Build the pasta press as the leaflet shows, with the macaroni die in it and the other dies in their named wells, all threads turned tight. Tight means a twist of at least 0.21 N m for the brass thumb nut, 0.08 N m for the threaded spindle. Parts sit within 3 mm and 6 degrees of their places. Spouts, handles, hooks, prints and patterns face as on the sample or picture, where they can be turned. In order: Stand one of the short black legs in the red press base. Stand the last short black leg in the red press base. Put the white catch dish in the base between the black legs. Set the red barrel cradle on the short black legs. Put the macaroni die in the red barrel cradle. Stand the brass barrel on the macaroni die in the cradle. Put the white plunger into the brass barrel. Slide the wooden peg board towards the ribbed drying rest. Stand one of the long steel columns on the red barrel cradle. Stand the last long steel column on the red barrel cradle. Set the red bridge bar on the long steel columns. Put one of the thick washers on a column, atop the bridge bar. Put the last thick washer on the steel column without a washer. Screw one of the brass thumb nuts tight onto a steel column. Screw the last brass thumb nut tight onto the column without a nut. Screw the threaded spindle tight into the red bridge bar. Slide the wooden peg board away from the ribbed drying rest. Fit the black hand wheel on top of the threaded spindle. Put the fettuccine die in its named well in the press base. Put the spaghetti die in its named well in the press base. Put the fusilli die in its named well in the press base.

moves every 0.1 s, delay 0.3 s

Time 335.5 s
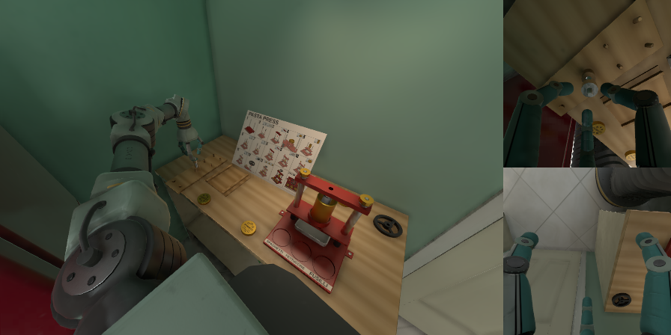C540 R618597244500600500459500591142t500418647i571541647m429541647e634557178 L428616417501600500574500568046t500531646i527485646m473484646e423548347 E544539

L502499498t500498499i497501499m502501499
L504502498500501501500t500493498i491505497m509505497
L503508498t500498500i497501500m502501500
L503515499t500493498i491505497m509505497
L501520499t500503502i503498502m497498502
L500520499
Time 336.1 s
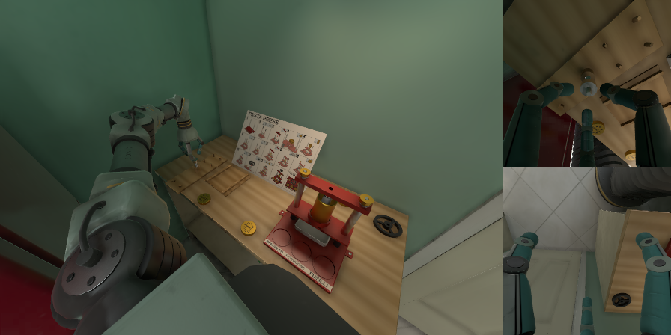C540 R618597244500600500459500591142t500418647i571541647m429541647e634557178 L429616417500600500574500568041t500528646i524486646m475486645e423548347 E544539

L500514498
L500507498m498499501
hold
hold
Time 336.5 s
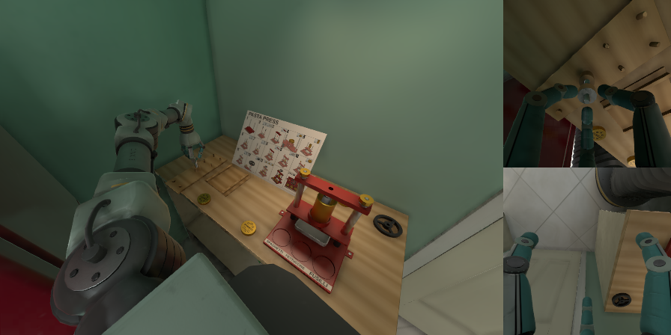C540 R618597244500600500459500591142t500418647i571541647m429541647e634557178 L429622417500600500574501567037t500527646i522487646m477487646e424550348 E544539

hold
Lt500494500i496502500m504502500
Li496503500m509505500
Lt500494500i495503500m505503500
Lt500494500i495503500m505503500
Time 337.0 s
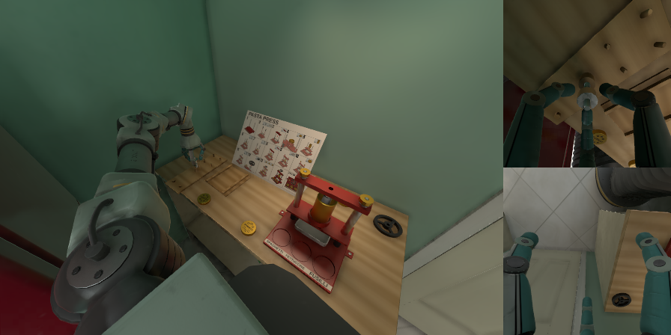C540 R618597244500600500459500591142t500418647i571541647m429541647e634557178 L429624417500600500574500567041t500529647i524486647m475486647e424551348 E544539

Li495503500m503502500
Lt500494497i494504497m507504497
Lt500489495i487508493m514508493
Lt500487493i484510490m518510490
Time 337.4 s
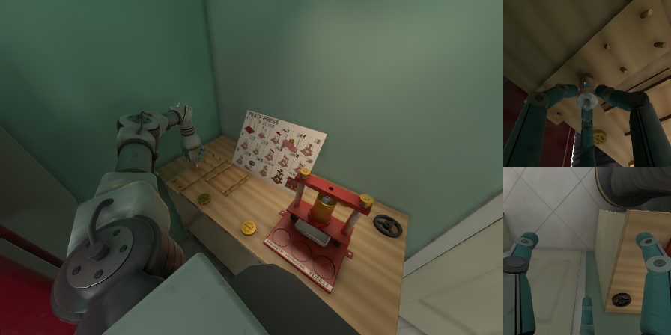C540 R618597244500600500459500591142t500418647i571541647m429541647e634557178 L429624417500600500574500567028t500522647i520489647m481489647e424551348 E544539

L501495498t500487494i484510491
L501481498t500485493i482510490m519511489
L502465497500499500500i482511490m520511489
L507446493500496500500m520511488
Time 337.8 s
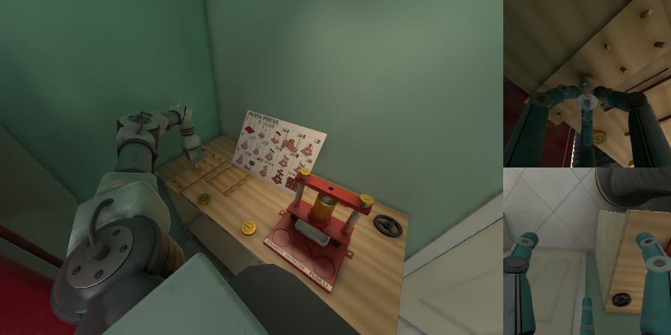C540 R618597244500600500459500591142t500418647i571541647m429541647e634557178 L429624417500600500574500567024t500520646i518490646m483490646e424551348 E544539

L516434487500491500500
L530431478500483500500
L542433470500476500500e485478489
L550437464500471500500e488481490
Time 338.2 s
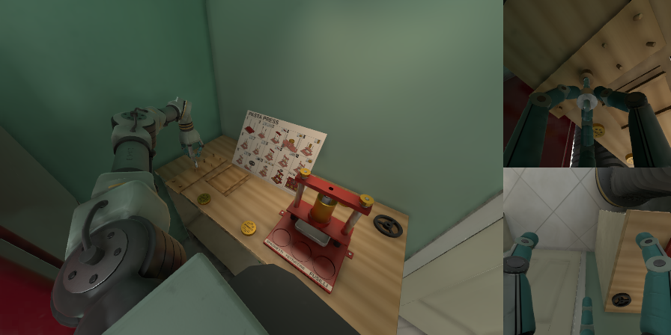C540 R618597244500600500459500591142t500418647i571541647m429541647e634557178 L430616417500600500574500568023t500520646i517490646m483490646e423548347 E544539

L554439461500468500500e495480494
L556440460500467500500
L556440460500467500500
L557440460500468500500
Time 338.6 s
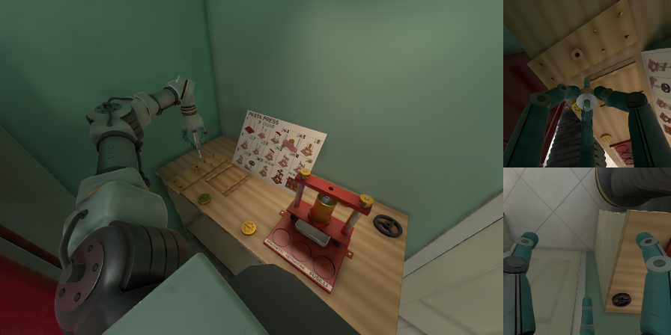C540 R618597244500600500459500591142t500418647i571541647m429541647e634557178 L441595410500600500557500582023t500520646i518490646m484490646e417541343 E544539

L557440460500468500500
L558443459499468500500
L560447457499468500500
L564455455499467500500
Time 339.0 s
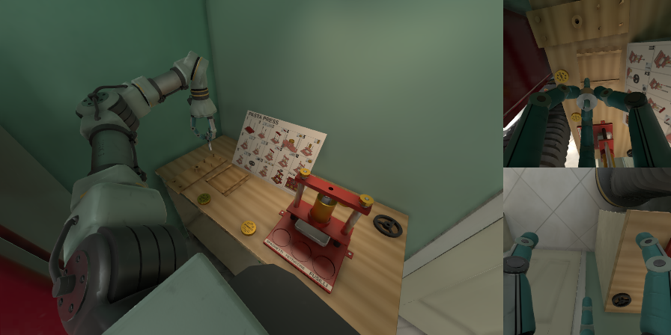C540 R618597244500600500459500591142t500418647i571541647m429541647e634557178 L459577398500600501524499597023t500520646i518490646m484490646e417535342 E544539

L567465453500466500500
L570476451500466499500
L572486450500466499500
L573493449499466499500
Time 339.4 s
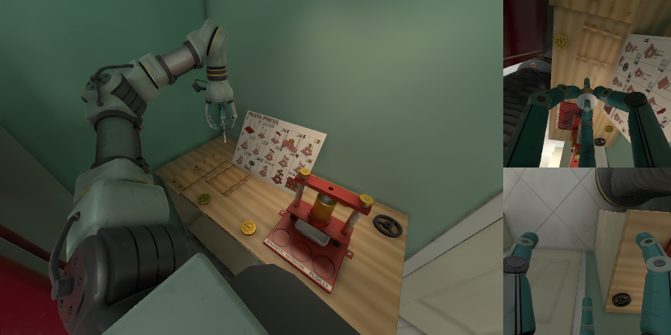C540 R618597244500600500459500591142t500418647i571541647m429541647e634557178 L478560385500600500490500599023t500520646i518490646m484490646e425526344 E544539

L573497449499466499500
L573498448499467499500
L573498448500467499500
L573498448500467499500
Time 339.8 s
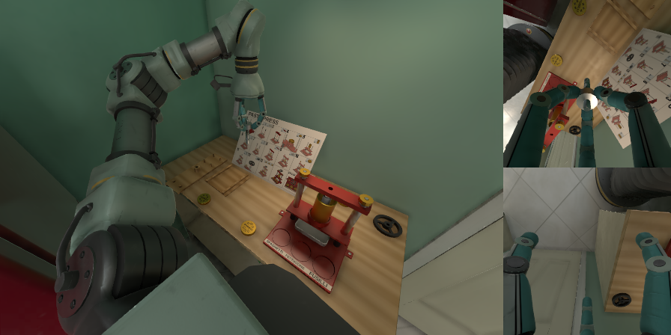C540 R618597244500600500459500591142t500418647i571541647m429541647e634557178 L501555370500600501454499589023t500520646i518490646m484490646e439522349 E544539

L573499449500467499500
L573499449499467499500
L572500450499467499500e579500491
L568504452499467499500e575503487
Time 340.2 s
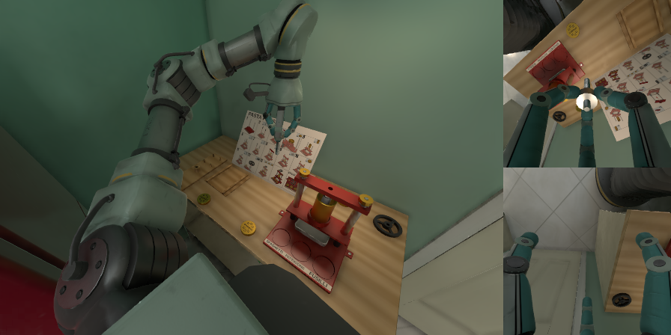C540 R618597244500600500459500591142t500418647i571541647m429541647e633557178 L524554354500600501426499567023t500520646i518490646m484490646e459522352 E544539

L560511457500469499500
L541522470500476499500
L522529483500485499500
L507524494m519512489
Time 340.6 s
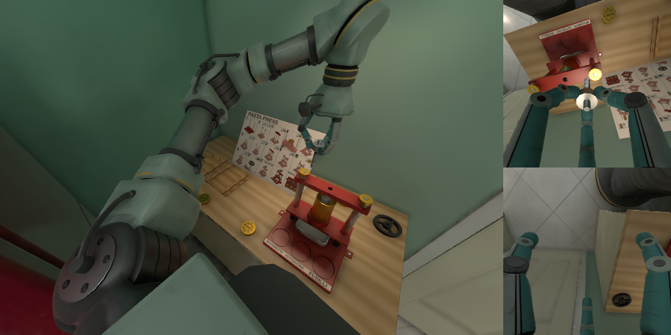C540 R618597244500600500459500591142t500418647i571541647m429541647e633557178 L547555338500600500407500537023t500520646i518490646m484490646e483522351 E544539

L500514498
hold
hold
hold
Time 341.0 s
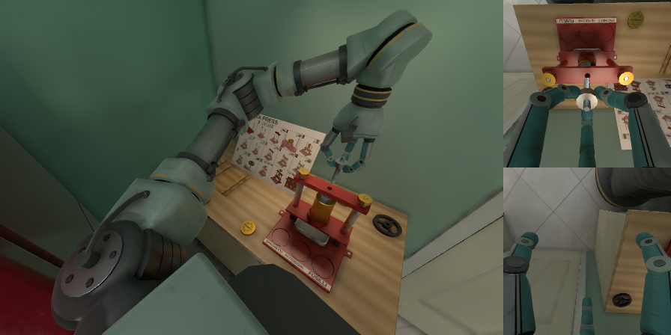C540 R618597244500600500459500591142t500418647i571541647m429541647e633557178 L558563331500600500401500516023t500520646i518490646m484490646e494528349 E544539

hold
hold
hold
L498499501
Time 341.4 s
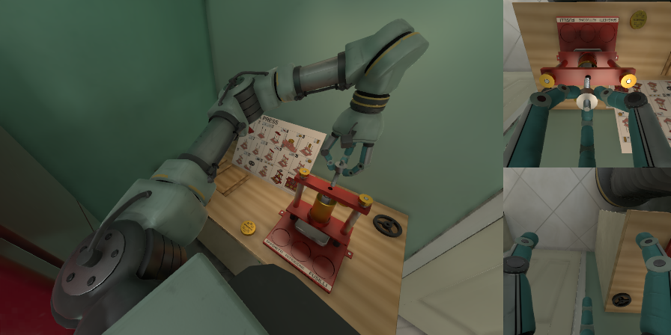C540 R618597244500600500459500591142t500418647i571541647m429541647e633557178 L558564331501600500401501516023t500520646i518490646m483491646e494529350 E544539

L497499501
L497499501
L497499501
hold
hold
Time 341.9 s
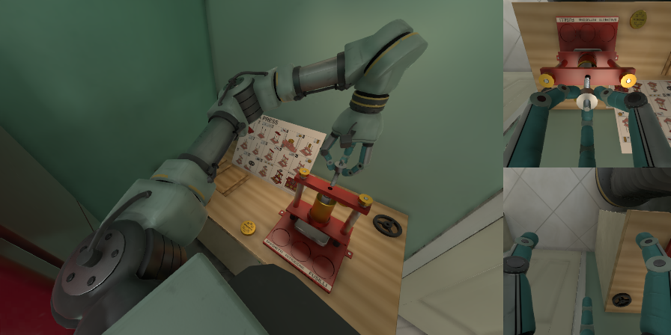C540 R618597244500600500459500591142t500418647i571541647m429541647e633557178 L558564331501600500401501516023t500520646i518490646m483491646e494530350 E544539

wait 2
L498501499499500501500
L498503499
L499505499
L499505500
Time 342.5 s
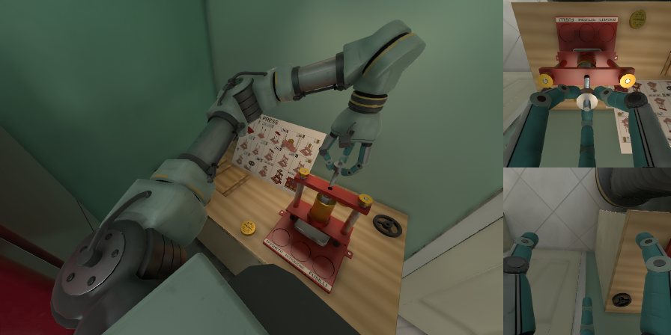C540 R618597244500600500459500591142t500418647i571541647m429541647e633557178 L557564331501600500401500516023t500520646i518490646m483491646e494530350 E544539

L499505500
L498505500
L498505500
L498505500
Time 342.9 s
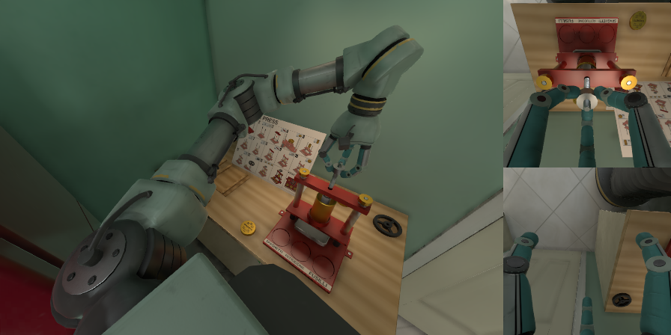C540 R618597244500600500459500591142t500418647i571541647m429541647e633557178 L557566331500600499401500516023t500520646i518490646m483491646e494531350 E544539

hold
hold
L498498500
hold
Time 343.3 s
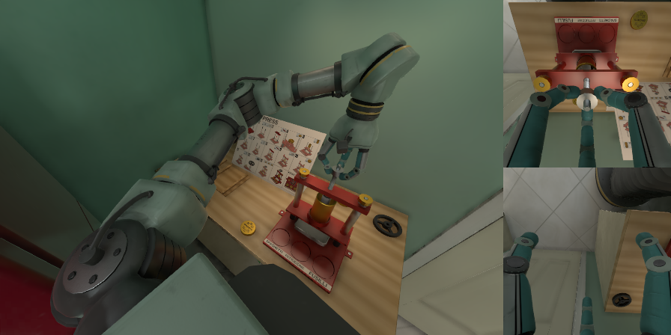C540 R618597244500600500459500591142t500418647i571541647m429541647e633557178 L557568331500600499401500516023t500519646i518490646m483490646e494532350 E544539

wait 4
L498498499500513500500
L498498499500527500500
L498499500500544500500
L499499500500556500500
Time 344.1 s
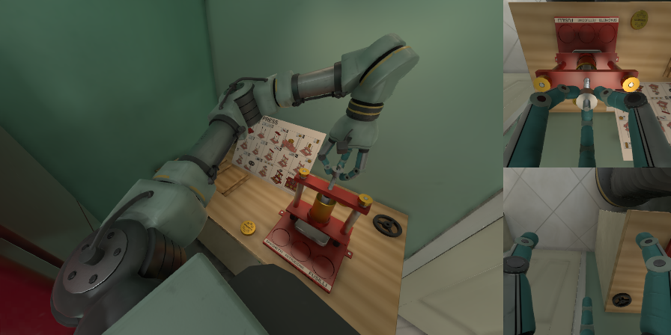C540 R618597244500600500459500591142t500418647i571541647m429541647e633557178 L557568331500600499401500516023t500519646i518490646m483490646e494532351 E544539

L499499500500563500500
L499499499500567500500
L499499499500568500500
L499499499500569500500
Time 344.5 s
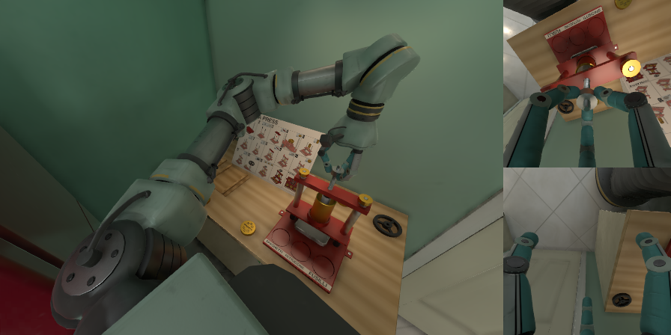C540 R618597244500600500459500591142t500418647i571541647m429541647e633557178 L558568331499600500420500559023t500519646i517490646m483491646e493530350 E544539

L499499499500569500500
L499499499500569500500
L498499499500569500500
L498499499500569500500
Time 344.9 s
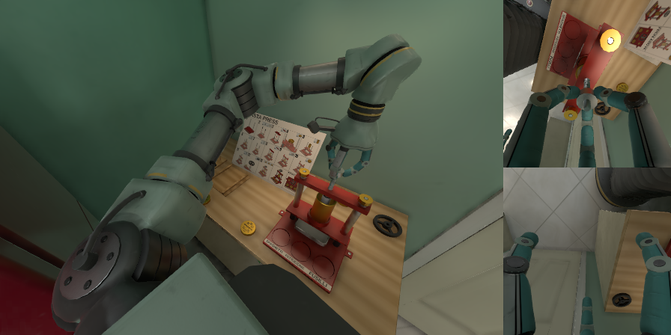C540 R618597244500600500459500591142t500418647i571541647m429541647e633557178 L558569331499600500481500598023t500520646i517490646m483491646e492525349 E544539

L498499499500569500500
L498499499500569500500e500494498
L498499499500569500500
L498499499500569500500
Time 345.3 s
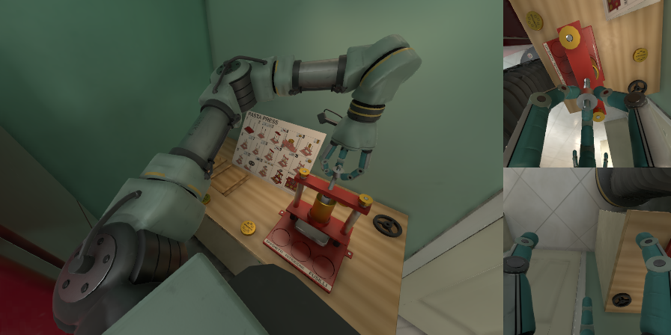C540 R618597244500600500459500591142t500418647i571541647m429541647e633557178 L558569331499600501553500585023t500520646i517490646m483491646e491521348 E544539

L498499499500569500500
L498499499500569500500
L498499499500569500500
L498499499499569500500
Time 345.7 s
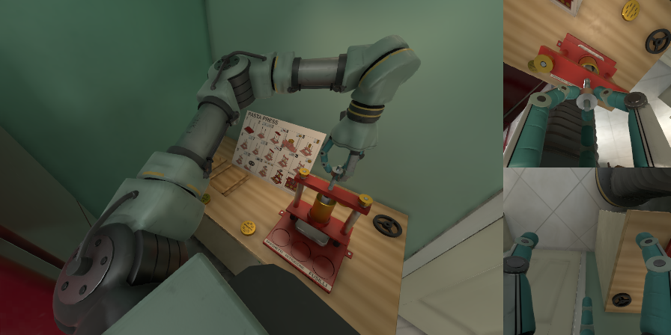C540 R618597244500600500459500591142t500418647i571541647m429541647e633557178 L558569331500600501597500525023t500520646i517490646m483491646e490519348 E544539

L498499499499569500500
L498499499499569500500
L498499499500569500500
L498499499500569500500m520511489
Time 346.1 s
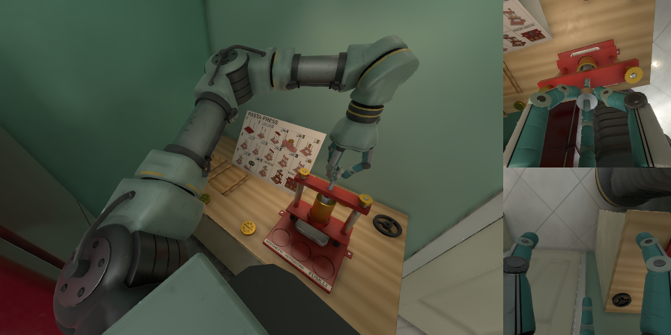C540 R618597244500600500459500591142t500418647i571541647m429541647e633557178 L557569331500600500588500452023t500520646i518490646m483491646e489516347 E544539

L498499499500569500500
L498499499500569500500
L498499500499569500500
L498499500499569500500
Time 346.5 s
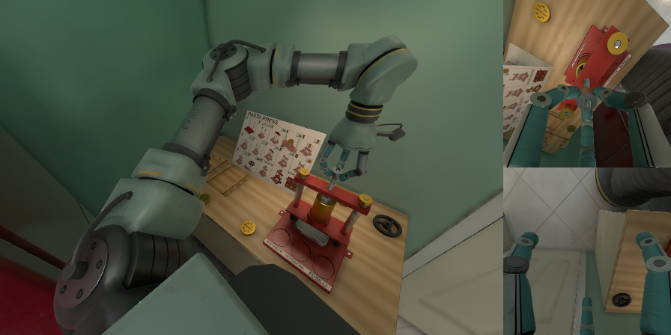C540 R618597244500600500459500591142t500418647i571541647m429541647e633557178 L557569331500600500532500405023t500519646i518490646m483490646e488514346 E544539

L498499500499569500500
L498499500500565499500
L498499500500548499500
L498498499500528500500
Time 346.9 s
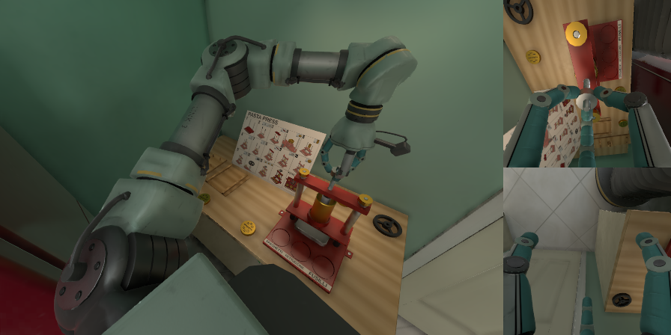C540 R618597244500600500459500591142t500418647i571541647m429541647e633557178 L557569331500600499458499409023t500519646i517490646m483490646e488512345 E544539

hold
hold
hold
hold
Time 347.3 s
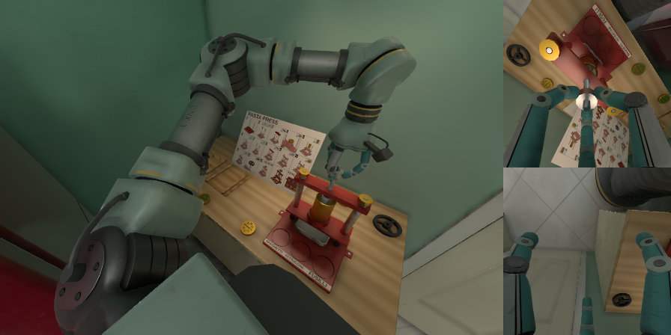C540 R618597244500600500459500591142t500418647i571541647m429541647e633557178 L557569331500600499420499440023t500519646i517490646m483490646e488511345 E544539

L498499499500498500500t500489495i486509493m515509492
L498499500500495500500t500496499i495503498m505503498
L498499499500486500500t500501500i501500500m499500500
L498499499500474500500t500502500i502499500m498499500
L498499499500458500500t500503500i502499500m497499500
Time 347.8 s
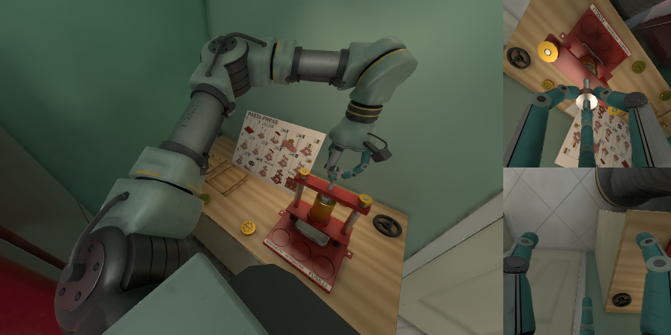C540 R618597244500600500459500591142t500418647i571541647m429541647e633557178 L557569331500600499419499442023t500519646i517490646m483490646e488511345 E544539

L498499500500445500500t500504500i503498500m497499500
L499499500500437500500
L499499500500433500500e503510504
L499499500500432500500t500501500m499499500
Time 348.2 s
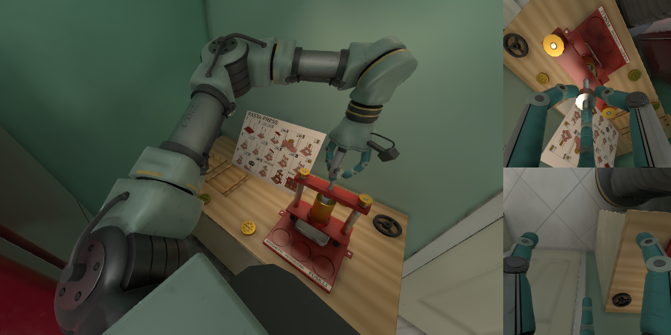C540 R618597244500600500459500591142t500418647i571541647m429541647e633557178 L557569331500600499434499425029t500522647i520489647m481488647e488512345 E544539

L499499500501431500500t500501500m499499500
L499499500501431500500
L499499499501431500500
L499499499500431500500
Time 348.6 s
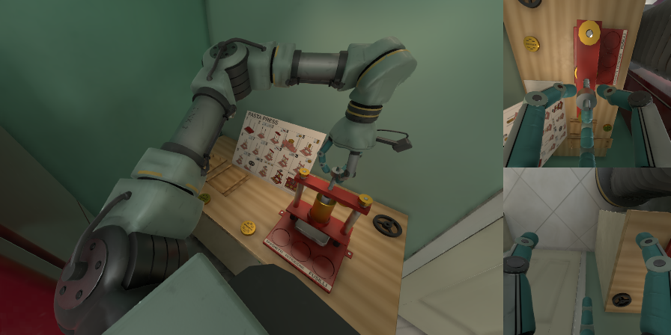C540 R618597244500600500459500591142t500418647i571541647m429541647e633557178 L557569331500600499498499400034t500525647i522487647m479488647e488514346 E544539

L499499499500431500500
L498499500500431500500
L498499500500431500500
L498499500500431500500
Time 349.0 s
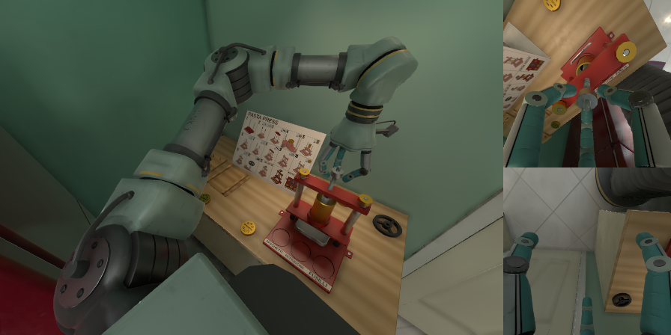C540 R618597244500600500459500591142t500418647i571541647m429541647e633557178 L558569331500600500567500426035t500526647i522487647m478487647e489516347 E544539

L498499499500431500500
L499499500500431500500
L499499499500431500500
L499499500500431500500
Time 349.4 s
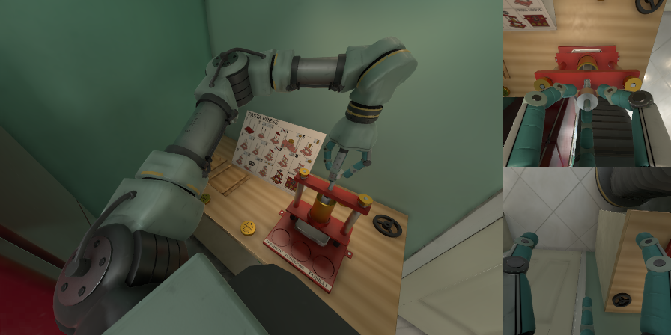C540 R618597244500600500459500591142t500418647i571541647m429541647e633557178 L557569331500600500600500492035t500526647i522487647m478487647e489518348 E544539

L499499500500431500500e505513503
L498499500500431500500
L498499499500431500500
L498499499500431500500
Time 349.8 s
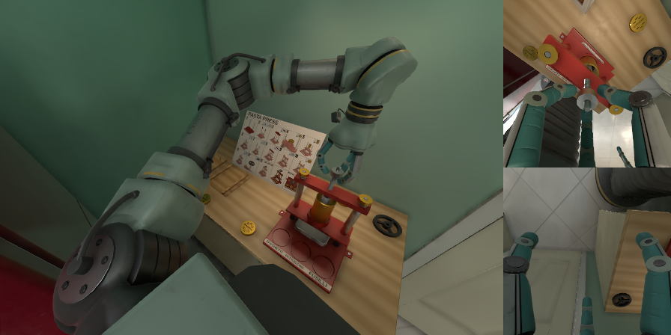C540 R618597244500600500459500591142t500418647i571541647m429541647e633557178 L558569331500600500578500562035t500526647i522487647m478487647e490520348 E544539

L499499499500431500500
L499498500500431500500
L499499500500431500500
L499499500500431500500
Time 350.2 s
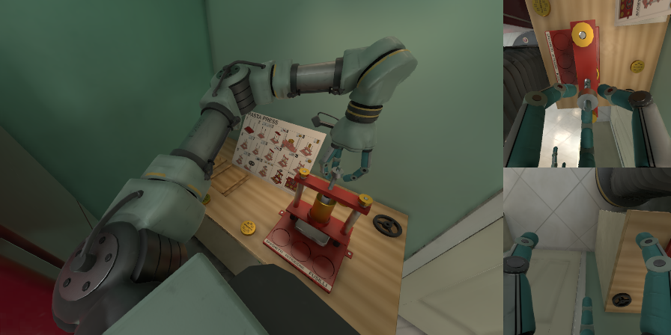C540 R618597244500600500459500591142t500418647i571541647m429541647e633557178 L557569331500600500514500599035t500526647i522487647m478487647e490524349 E544539

L498499499500432500500
L498499499500432500500e507517502
L498499499500431500500
L499499500499431500500
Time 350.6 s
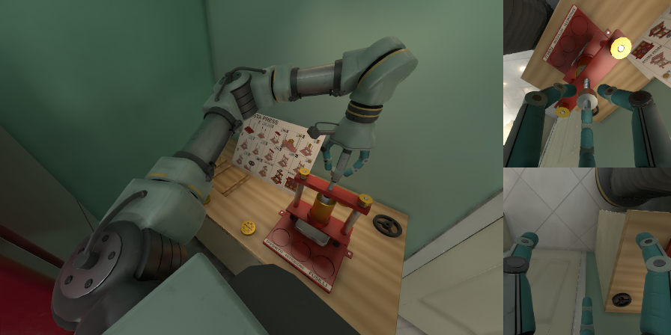C540 R618597244500600500459500591142t500418647i571541647m429541647e633557178 L558569331500600500443500582035t500526647i522487647m478487647e492527350 E544539

L499499500499434500500
L499499500500452500500
L498499499500472500500
hold
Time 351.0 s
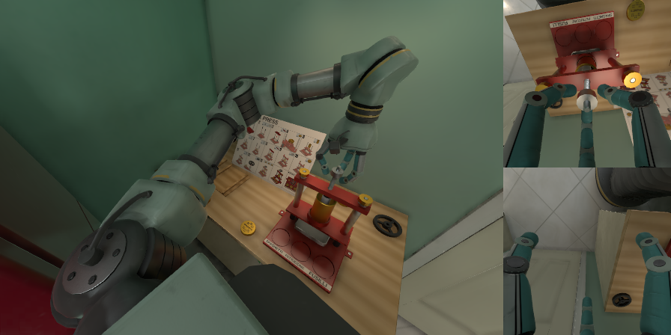C540 R618597244500600500459500591142t500418647i571541647m429541647e633557178 L557569331500600500402500521035t500526647i522487647m478487647e493532351 E544539

hold
hold
hold
L499499500500502500500t500496500i497502500m504503500
